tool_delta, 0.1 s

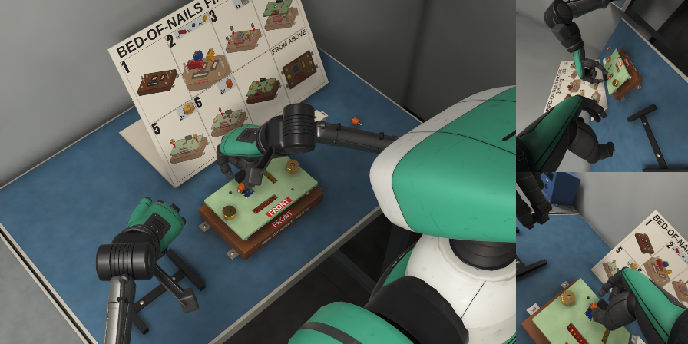R -50 1061 794, -3 100 2, -84 -3 54, 13, tips 15 27 125, 16 66 126, 6 43 74, -10 40 66, -21 39 59. L -183 1016 630, -33 90 29, -55 7 -83, 46, tips 15 -17 124, 24 -78 126, 6 -78 126, -10 -40 66, -22 -39 60. Camera 1156, -1 80 61, 100 1 0

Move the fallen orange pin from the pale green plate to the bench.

R498498501499501492499t500499500i500500500m500500500l499500500 L500500500t500501500i500500500m500500500r500500500l500500500
